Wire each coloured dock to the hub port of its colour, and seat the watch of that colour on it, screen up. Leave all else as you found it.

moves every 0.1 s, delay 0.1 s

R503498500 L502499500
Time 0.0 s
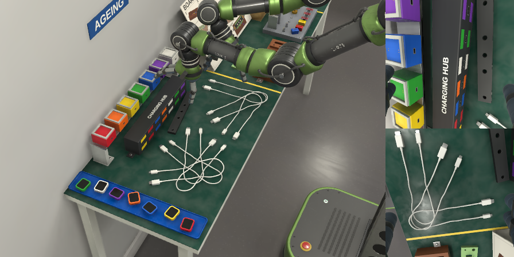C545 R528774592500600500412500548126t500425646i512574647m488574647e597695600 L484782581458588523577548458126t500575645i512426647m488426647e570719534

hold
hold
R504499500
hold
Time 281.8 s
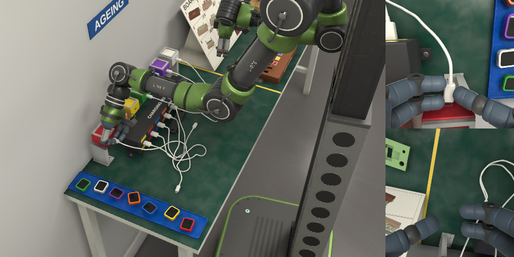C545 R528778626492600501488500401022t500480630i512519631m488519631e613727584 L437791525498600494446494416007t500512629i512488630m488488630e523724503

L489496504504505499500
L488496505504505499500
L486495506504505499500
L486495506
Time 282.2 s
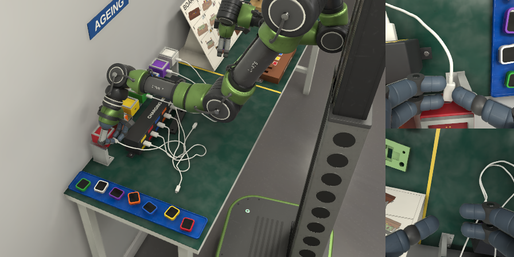C545 R528777626492600501488500401022t500480630i512519631m488519631e613727584 L436791525500600497441498419007t500511629i512488630m488487631e522724503

hold
L487496507
hold
hold
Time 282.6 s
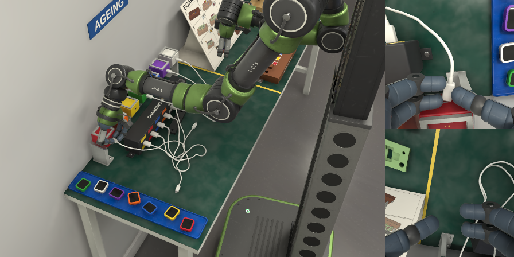C545 R528777626492600501488500401022t500480630i512519631m488519631e613727584 L436791525501600498440499420007t500510629i512488630m488486632e521723502

hold
hold
L488496507
L490497506501493501500
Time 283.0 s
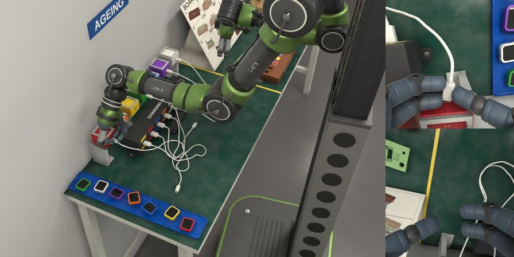C545 R528777626492600501488500401022t500480630i512519631m488519631e613727584 L436791525501600498440499420007t500510629i512488630m488486632e521724502

L493497505501487501500
L494498506501482501500
L494498506501481501500
L493497506501486501500
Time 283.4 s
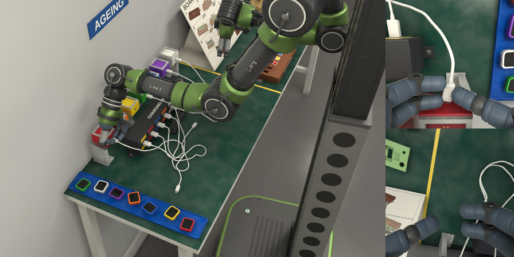C545 R528777626492600501488500401022t500480630i512519631m488519631e613727584 L437791526501600499455500411006t500511629i512488630m488487631e520723503

L492497505
hold
L491497504500497501500
hold
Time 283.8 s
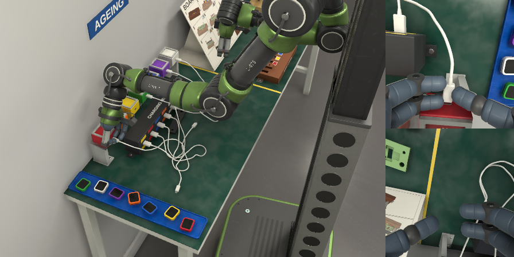C545 R528777626492600501488500401022t500480630i512519631m488519631e612727584 L437791526501600499458500409006t500511629i512488630m488487631e519723504

hold
hold
L496497502
L500497499t500496497i500504498m500505497
L501497499t500498499i500501499m500502499
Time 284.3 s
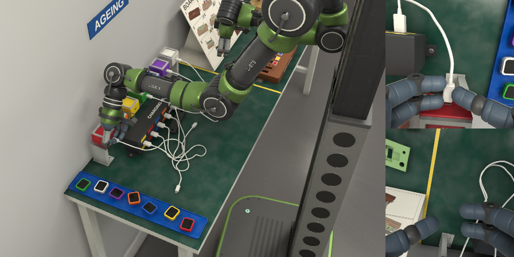C545 R528777626492600501488500401022t500480630i512519631m488519631e613727584 L437791526500600499458499409006t500511629i512488630m488487631e520723503

Lt500501500i500499500m500499500
Lt500502500i500498500m500498500
Lt500504500i500497500m500496500
Lt500505500i500495500m500495500
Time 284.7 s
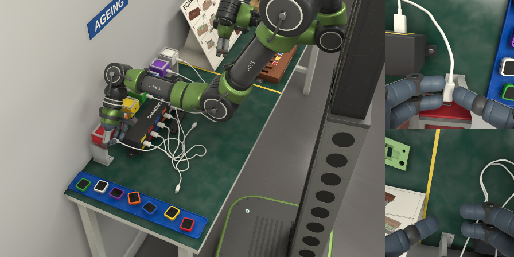C545 R527778626492600501488500401022t500480630i512519631m488519631e613727584 L438791525500600499459499409010t500513629i512486630m488485631e521723503

Lt500510500i500492500m500490499
Lm500490499
Lt500506501m500490499
Lt500503501m500492500
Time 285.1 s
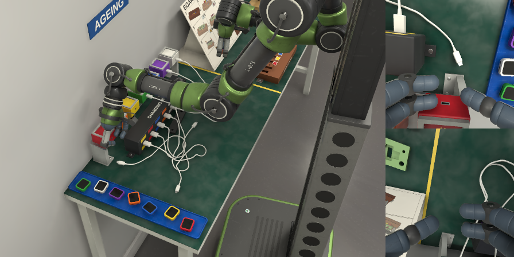C545 R528778626492600501488500401022t500480630i512519631m488519631e613727584 L437791525500600499459499409026t500522629i512479630m488478630e521723503

Lm500493500
hold
Lm500495501
hold
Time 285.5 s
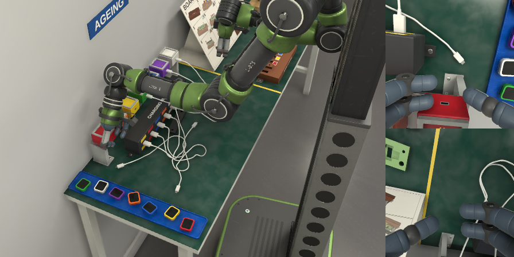C545 R528777626492600501488500401022t500480630i512519631m488519631e613727584 L437791525500600499459499409029t500523630i512478630m488476630e521723503

Lm500496502
Lm500497502
hold
L503499500501499501500t500496500i500504501m500503501
L508500496503496502500m500504501
L512506491504492504500i500503500m500505500
L515514487505488505500t500499500m500501500
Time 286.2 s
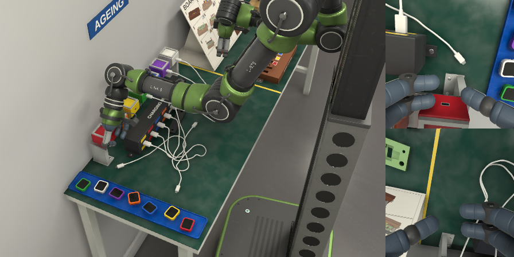C545 R527778626492600501488500401022t500480630i512519631m488519631e613727584 L439791524498600502463501407022t500519630i512481631m488479631e523725501

L513524486506484505500m500503500
L509531488506481505500
L505535491506480505500
L502537494505482505500
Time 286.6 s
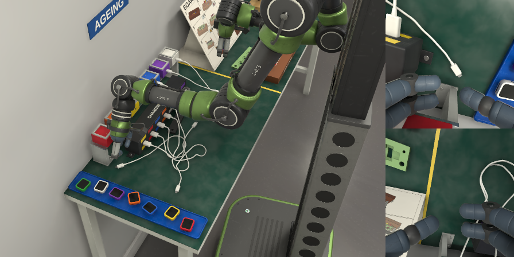C545 R528777626492600501488500401022t500480630i512519631m488519631e613727584 L442802520490599508484506401021t500519630i512482630m488481631e527726499

L499534497504484504500
L497531500502486503500
L495525501501487501500
L495520502500489501500
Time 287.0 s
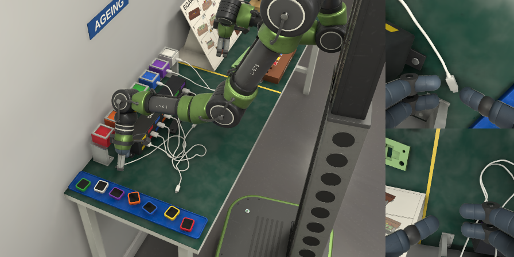C545 R528778626492600501488500401022t500480630i512519631m488519631e613727584 L441812520486599509499509400020t500519630i512482630m488482631e523725500

L495514502500491500500
L497510501500494500500
L499507499500494499500
L502504496500491498500
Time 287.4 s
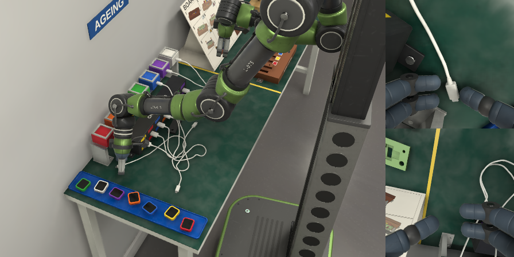C545 R528778626492600501488500401022t500480630i512519631m488519631e613727584 L439816520486599507508509401020t500519630i512482630m488482631e517722502

L505501493500487496500
L507501490500482493500
L509501488501479492500
L510501487501477492500
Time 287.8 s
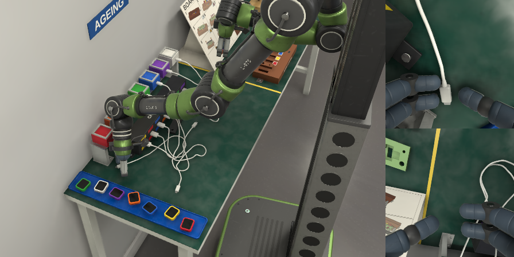C545 R528778626492600501488500401022t500480630i512519631m488519631e613726584 L441816518490599505526508404019t500518629i512482630m488482631e513719503

L512500487502477493500t500502501
L513500487502476495500
L513500488502477496500t500503502
L512500489501477498500
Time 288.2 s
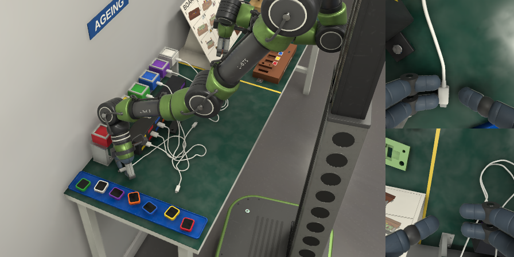C545 R528778626492600501488500401022t500480630i512519631m488519631e613726584 L444816514495600506551507414020t500518629i512482630m488481631e510719501

L509500492501482499500t500503502m500501499
L505499496
L502499499500495500500
hold
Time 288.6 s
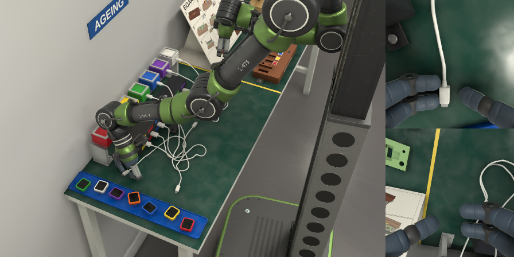C545 R528778626492600501488500401022t500480630i512519631m488519631e613727584 L446816512495600505564507424020t500519630i512482630m488482630e510719500

Lt500503501
Lt500502501
Lm500500501
hold
L501500500500499499500
L501501499497497497500
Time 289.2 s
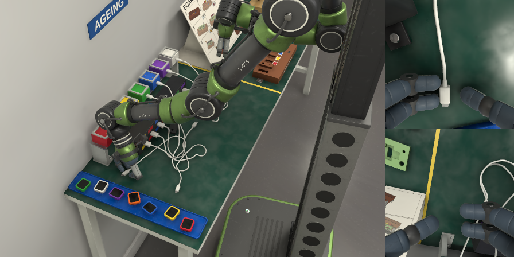C545 R528778626492600501488500401022t500480630i512519631m488519631e613727584 L446816512495600505565507424021t500520630i512482630m488482631e510719500

L500502499494494494500
L500502498492492492500
L501501498493493493500t500495500i500505500
L502500498495495495500m500501500e456460515
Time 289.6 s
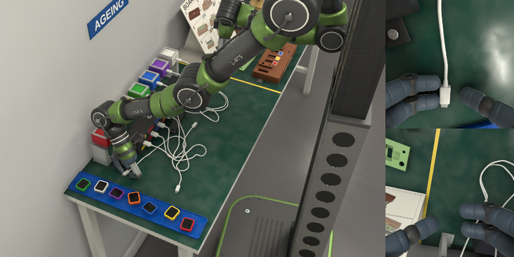C545 R528778626492600501488500401022t500480630i512519631m488519631e613726584 L446817512504600497571495429018t500518630i512484630m488482631e497709505

Lt500495500e470471510
L503499498t500495500i500505500
Lt500495500i500505500
Lt500495500
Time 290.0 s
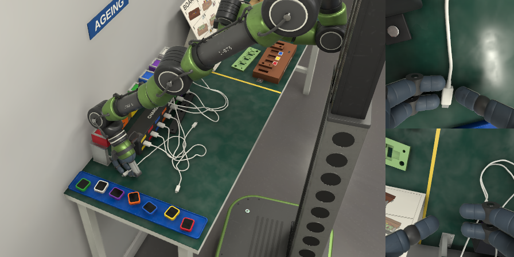C545 R528778626492600501488500401022t500480630i512519631m488519631e613727584 L446817512505600495571493430011t500513630i512488630m488482630e490702507

Lt500495500i500505500
Lt500499498i500501499m500502499
Lt500499498i500501499
L500500499501499501500t500500499i500500499m500500499e509509496
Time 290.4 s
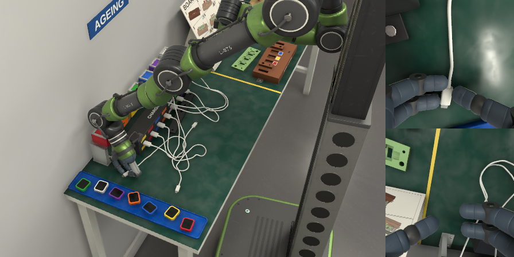C545 R528778626492600501488500401022t500480630i512519631m488519631e613727584 L446817512505600495572493431008t500511629i512489631m488483630e490702507

L500500499501498502500t500501501i500499501m500498501
L502499497502495503500t500503501i500497501m500496501
L506500494502492503500t500504501i500496501m500495501
L510500491501490501500t500505500i500495500m500495500
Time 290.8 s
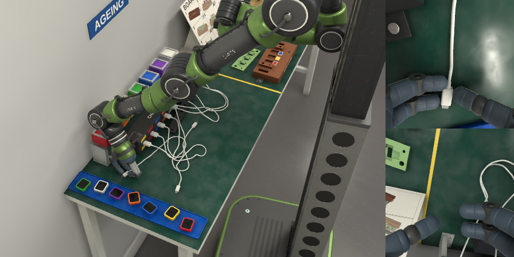C545 R528778626492600501488500401022t500480630i512519631m488519631e613726584 L446817511503600497575496434012t500513629i512487631m488481630e497709504

L512500490500489500500t500504501i500496500m500496500
L510500492500492500500t500504501i500497500
L506500495500495500500
Lt500503501
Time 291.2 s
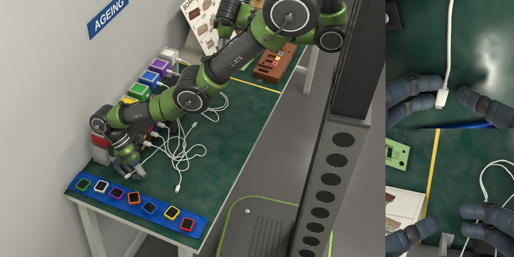C545 R528778626492600501488500401022t500480630i512519631m488519631e613726584 L449817509503600498581496442019t500516629i512483631m488477630e502714501

hold
hold
L501499498500502499500
L500498497500504499500
L499498497
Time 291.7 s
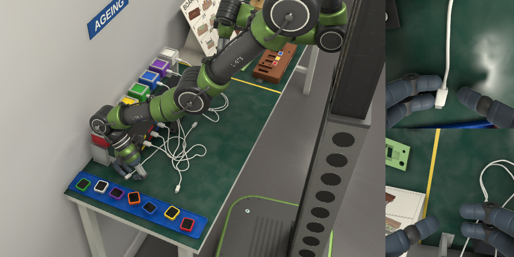C545 R528778626492600501488500401022t500480630i512519631m488519631e613726584 L449817508504600497581495441021t500518630i512483631m488477630e502714501

L499498498500503500500m500501500
Lt500499500i500501500m500503500
Lm500505500
Lm500505500
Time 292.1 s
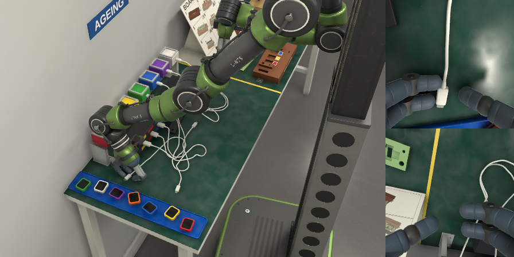C545 R528778626492600501488500401022t500480630i512519631m488519631e613726584 L449816508504600497579495439020t500518630i512483631m488478630e502714501

Lt500501500i500499500
hold
Lt500505499i500495500m500497500
L499498501499502500500
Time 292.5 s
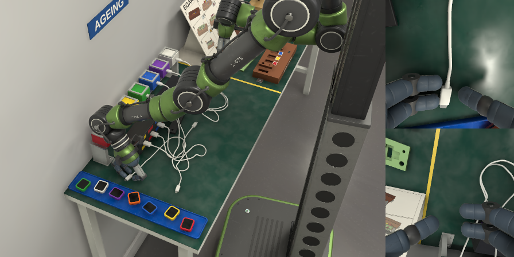C545 R528778626492600501488500401022t500480630i512519631m488519631e613726584 L449816508504600497579495439019t500518630i512483631m488482630e502714501

L498498501499503500500
L496497501t500501500
L497498499
hold
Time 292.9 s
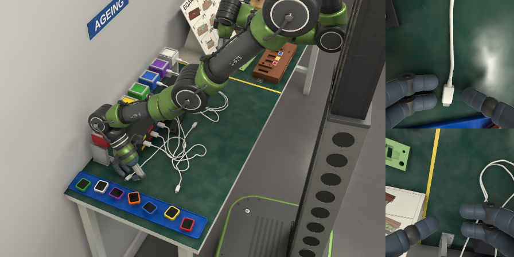C545 R528778626492600501488500401022t500480630i512519631m488519631e613726584 L448816508504600496577494437026t500522629i512479631m488479630e500712502

hold
hold
hold
L502500500500502500500i500501500
L502502500500503500500t500497499i500502499m500502499
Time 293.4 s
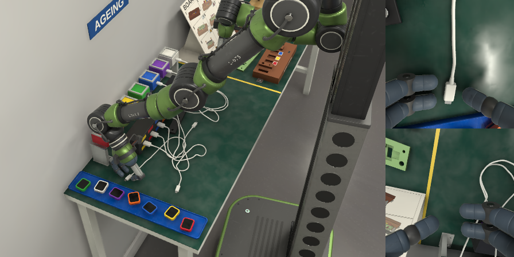C545 R528778626492600501488500401022t500480630i512519631m488519631e613726584 L447816508504600496577494437026t500522629i512479631m488479630e500712502

Lt500497500i500504500m500503500
L501502500t500499500i500501500m500501500
Lt500497499i500503499m500502500
Lt500499500i500501500m500500501
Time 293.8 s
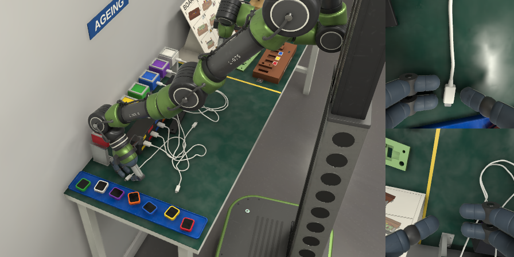C545 R528778626492600501488500401022t500480630i512519631m488519631e613726584 L447817508504600496575494435022t500520629i512482630m488481630e499711502

Lt500497499i500502500m500502500
hold
Lt500497499i500502499m500502499
Li500502499m500502499
hold
L502499499t500499500i500502500m500502500
Lt500499500
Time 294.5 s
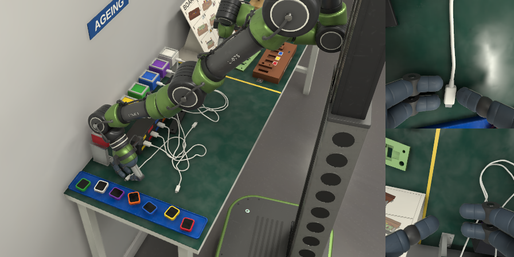C545 R528778626492600501488500401022t500480630i512519631m488519631e613726584 L447817508504600496575494435015t500516628i512485629m488483629e499711502

Lt500499500
Lt500499502i500502501m500502501
Lt500497502i500504501m500504501
hold
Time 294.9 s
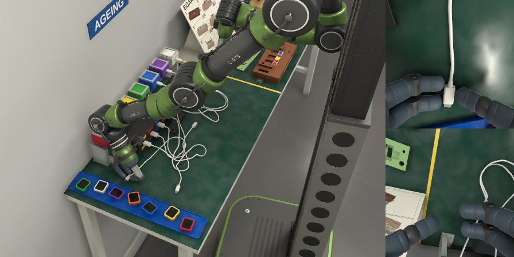C545 R528778626492600501488500401022t500480630i512519631m488519631e613726584 L448817508504600496575494435012t500515629i512486630m488485630e499711502

Lt500495500i500504500m500504500
Lt500499500i500501500m500501500
Lt500498498i500501499m500501499
Lt500497497i500503498m500502498
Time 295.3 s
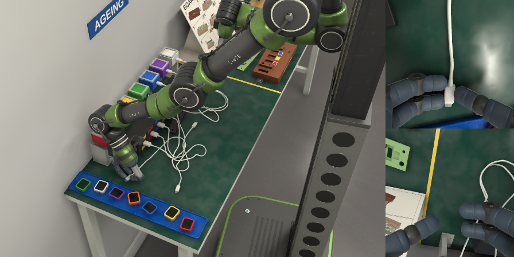C545 R528778626492600501488500401022t500480630i512519631m488519631e613726584 L448817508504600496575494435008t500513630i512488631m488487631e499711502

hold
Lm500502499
Lt500497499
hold
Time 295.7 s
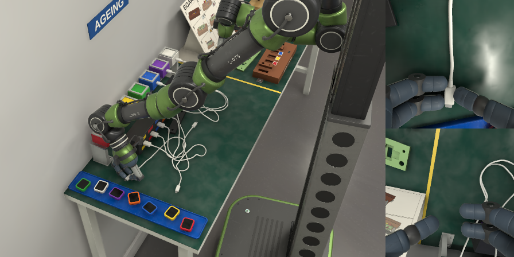C545 R528778626492600501488500401022t500480630i512519631m488519631e613726584 L448817508504600496575494435007t500513628i512489630m488488630e499711502

hold
L501494500499502502500i500503499m500503499
L501488501498505504500t500496499
L501481502495509507500
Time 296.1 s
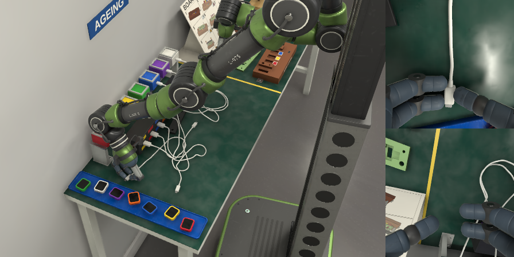C545 R527778626492600501488500401022t500480630i512519631m488519631e613726584 L447816508503600496575495434007t500513629i512489631m488488630e503714501

L501476503493512510500i500504498
L501472505491515512500
L501471506491516512500
L500478505494513509500
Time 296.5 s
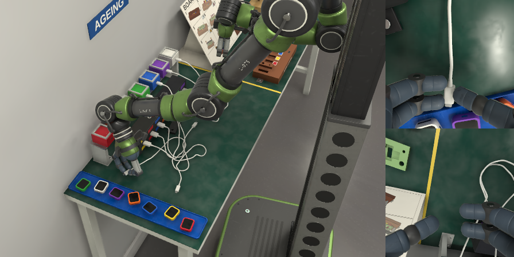C545 R528777626492600501488500401022t500480630i512519631m488519631e613726584 L447807509489599487563497423007t500512629i512488631m488488630e517722500

hold
L500496501499503502500
L500499500
hold
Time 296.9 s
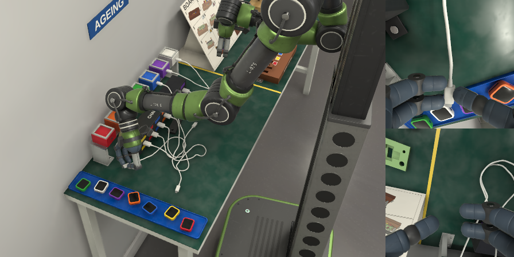C545 R528778626492600501488500401022t500480630i512519631m488519631e613727584 L447804510484598485558497419007t500512629i512488631m488488630e521724500

hold
L499490504499507503500
L497480508498515506500
L495474512497522507500
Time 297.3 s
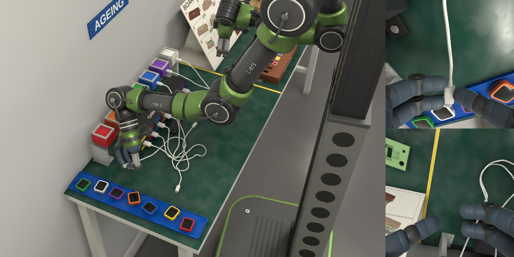C545 R527778626492600501488500401022t500480630i512519631m488519631e613726584 L446803511482597485555498417007t500512629i512488631m488488630e523725500

L494474514498525506500
L493477514499526503500
L492480514501526501500
L491484513502525498500
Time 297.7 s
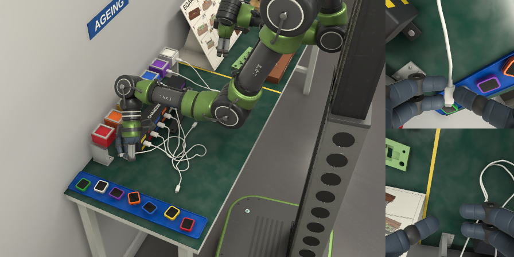C545 R528778626492600501488500401022t500480630i512519631m488519631e613727584 L444795515473596490530499405007t500512629i512488631m488488630e530727499

L491487512502525496500
L494492510501525494500
L498496508501525492500
L500500507500524492500
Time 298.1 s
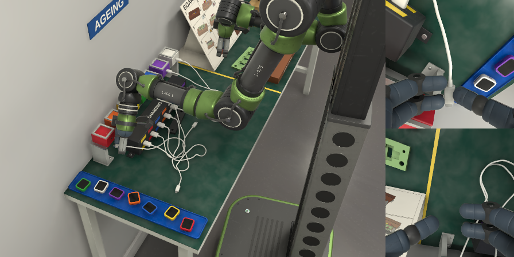C545 R527778626492600501488500401022t500480630i512519631m488519631e613727584 L441791520476597500501500400007t500512629i512488631m488488630e530727498

L501501506500524491500
L501501506500524492500
L500500506500524491500
L500500506499524492500
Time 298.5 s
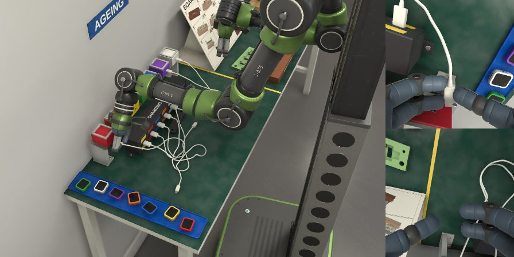C545 R528778626492600501488500401022t500480630i512519631m488519631e613727584 L441791522487599505473501404007t500512629i512488631m488488630e530727498

L500500506499522492500
L501500505500516494500
hold
L501500501500503499500
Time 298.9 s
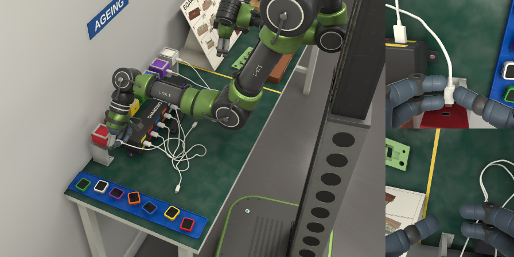C545 R528778626492600501488500401022t500480630i512519631m488519631e613727584 L441792524497600506452504412007t500512629i512488631m488488630e528726499

Lt500498499i500505497
hold
hold
L497498501500499499500
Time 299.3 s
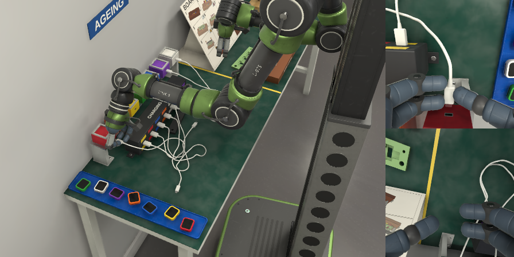C545 R528778626492600501488500401022t500480630i512519631m488519631e613726584 L441792524498600506451504413007t500513629i512489631m488488630e528726499

L494497503500499498500
L492498503500499498500
L494500503
L495500502
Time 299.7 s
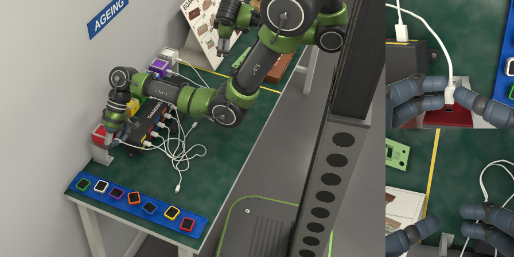C545 R528778626492600501488500401022t500480630i512519631m488519631e613727584 L439791525500600506452505412007t500513629i512489631m488488630e525725500

L496500502
Lt500498500i500502499m500501500
hold
Lt500497499m500502499
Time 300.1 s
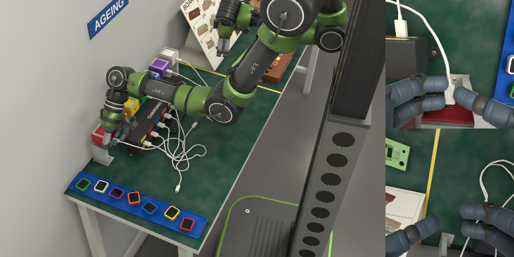C545 R528777626492600501488500401022t500480630i512519631m488519631e613726584 L438792526500600505452505412006t500512629i512490630m488489630e524725501

Li500503498
hold
Lt500497499i500505498m500503499
L497499501501500500500t500495498i500506497m500504498
